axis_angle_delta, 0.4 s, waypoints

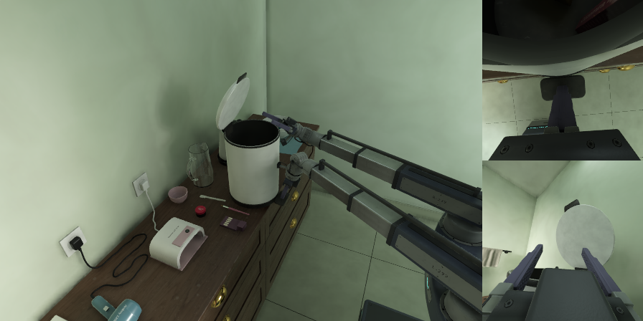R 844 -282 393, 53 62 57, 76 -65 0, 80. L 746 -213 29, 29 -1 -96, -1 -100 0, 0. Camera 362 858 1020, 40 -72 -57, -89 -46 -5

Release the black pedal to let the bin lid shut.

right position: 0.1 0.0 0.0; rotation: -0.65 0.76 -0.02 0.1
left position: 0.1 0.0 -0.1; rotation: 0.45 0.83 0.34 0.1
